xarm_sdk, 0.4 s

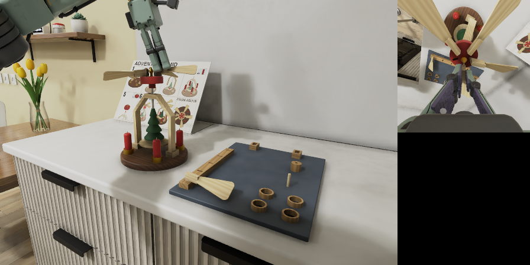R 814 94 260, 11 -27 -96, 93 36 0, 7. Base. Camera 284 -284 268, 86 43 -28, 46 -89 2
arm.set_servo_cartesian([813.6, 94.4, 259.7, 180.0, 16.9, 111.3])
arm.set_gripper_position(51)
base.move(0.0, 0.0, 0.0)

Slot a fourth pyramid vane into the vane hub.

arm.set_servo_cartesian([814.4, 93.8, 254.4, 180.2, 17.3, 115.0])
arm.set_gripper_position(2)
base.move(0.1, 0.0, 0.0)
